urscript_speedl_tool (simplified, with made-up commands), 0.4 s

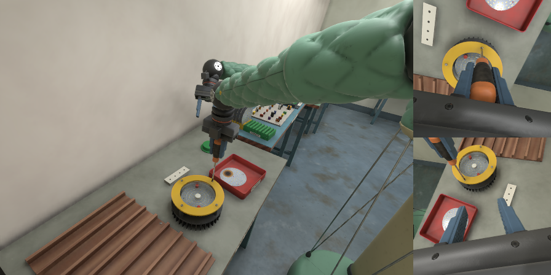R 31 393 792, -9 70 -70, -99 0 13, 50. L 77 437 601, 0 100 -1, 84 0 -53, 27. Base. Camera 658, 5 53 84, 100 -9 0

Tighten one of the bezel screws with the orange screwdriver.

right: speedl(in_tool([0.000, 0.000, 0.000, 0.00, 0.00, 0.00]), a=5)
right: rq_move(140)
left: speedl(in_tool([-0.004, 0.001, 0.000, -0.01, 0.00, 1.92]), a=5)
left: rq_move(254)
set_base([0.000, 0.000, 0.000])
